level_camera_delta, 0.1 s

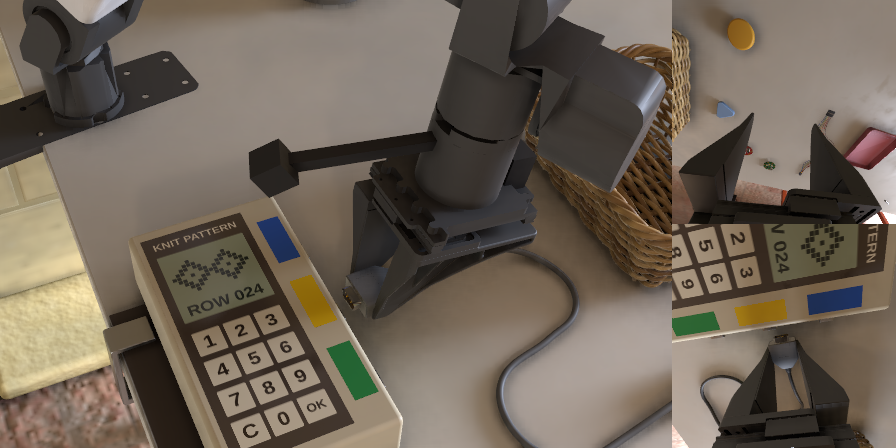R 37 505 420, -16 99 -7, -45 -1 89, 31. L 467 429 700, -3 100 -1, 84 3 54, 75. Camera 1320, 2 72 69, 100 -2 0

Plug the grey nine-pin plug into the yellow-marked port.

R499500495500502500496
